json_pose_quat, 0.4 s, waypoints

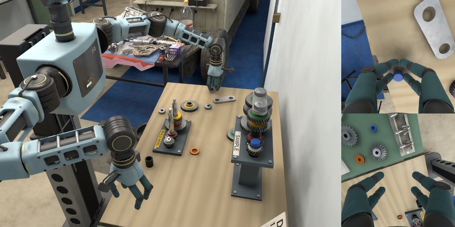R 367 -384 166, 0 0 -100, -93 37 0, 57, tips 19 -36 131, 19 36 131, -19 37 131, -19 -37 131. L 543 439 21, 0 0 -100, -26 -97 0, 1, tips 18 10 128, 19 -7 127, -19 -18 131, -19 18 131. Base. Camera 605 -865 828, -18 78 -60, 98 19 -5
{"right": {"position": [0.367, -0.384, 0.166], "rotation": [0.002, 0.563, -0.827, 0.000], "gripper": 0.057, "thumb": [0.019, -0.036, 0.131], "index": [0.019, 0.036, 0.131], "middle": [-0.019, 0.037, 0.131], "ring": [-0.019, -0.037, 0.131]}, "left": {"position": [0.543, 0.439, 0.021], "rotation": [0.000, -0.991, 0.131, 0.000], "gripper": 0.001, "thumb": [0.018, 0.010, 0.128], "index": [0.019, -0.007, 0.127], "middle": [-0.019, -0.018, 0.131], "ring": [-0.019, 0.018, 0.131]}, "base": [0.000, 0.000, 0.000]}

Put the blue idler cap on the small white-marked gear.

{"right": {"rotation": [0.003, 0.563, -0.827, 0.000], "index": [0.019, 0.037, 0.131]}, "left": {"position": [0.506, 0.313, 0.107], "rotation": [0.000, -0.971, 0.239, 0.000], "gripper": 0.000, "thumb": [0.018, 0.010, 0.129], "index": [0.019, -0.006, 0.127], "middle": [-0.019, -0.006, 0.127], "ring": [-0.019, 0.007, 0.127]}}
